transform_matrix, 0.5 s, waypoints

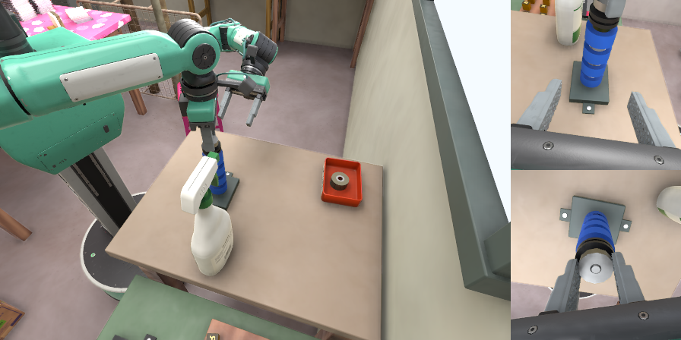R 547 139 202, 0 0 -100, 65 -76 0, 34. L 512 267 167, 23 -84 -50, -97 -26 0, 71. Base. Camera 902 -154 614, -40 52 -76, 79 61 0
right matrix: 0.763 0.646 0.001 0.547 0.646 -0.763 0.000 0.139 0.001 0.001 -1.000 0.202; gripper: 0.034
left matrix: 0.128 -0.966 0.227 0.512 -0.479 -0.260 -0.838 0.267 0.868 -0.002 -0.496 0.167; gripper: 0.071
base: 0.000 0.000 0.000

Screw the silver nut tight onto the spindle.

right matrix: 0.942 -0.335 0.004 0.548 -0.335 -0.942 0.005 0.140 0.002 -0.006 -1.000 0.201; gripper: 0.000
